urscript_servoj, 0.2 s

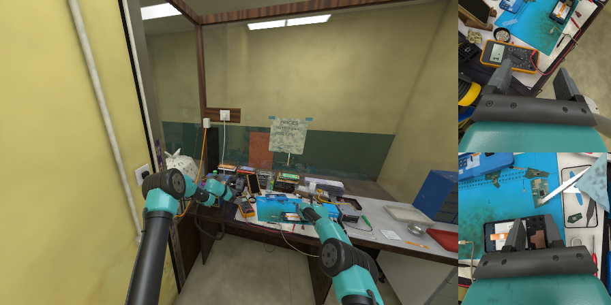R joints -9 82 36 -12 17 168, 975 -69 52, 71 29 -65, 38 -93 0, 36. L joints 20 47 88 -115 -37 -126, 797 329 165, 55 -61 -57, -75 -67 -1, 76. Camera 54 39 780, 84 39 -37, 42 -91 0
servoj([-0.1523, 1.4290, 0.6330, -0.2066, 0.3007, 2.9327]) # right
rq_move(157) # right
servoj([0.3478, 0.8178, 1.5371, -2.0118, -0.6414, -2.2047]) # left
rq_move(49) # left

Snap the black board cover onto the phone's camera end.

servoj([-0.1422, 1.4478, 0.6112, -0.2410, 0.3007, 2.9642]) # right
rq_move(173) # right
